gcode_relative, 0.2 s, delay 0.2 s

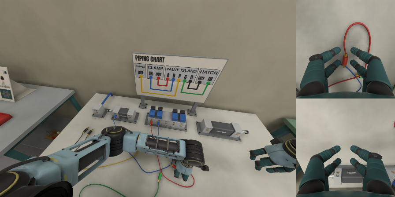R 332 -421 158, 0 0 -100, 0 100 0, 22, tips 19 -19 131, 19 19 131, -19 19 131, -19 -19 131. L 287 -121 26, -1 0 -100, -99 13 1, 23, tips 18 19 131, 19 -20 131, -19 -20 131, -19 20 131. Base. Head 11 43. Camera 134 13 630, 72 14 -68, 19 -98 0

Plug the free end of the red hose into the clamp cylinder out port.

T1 G91 G1 X0.0 Y0.0 Z0.0 A0.0 B0.0 C0.0 S22.6
T2 G91 G1 X-0.4 Y-0.1 Z-0.5 A0.1 B0.2 C0.4 S22.6
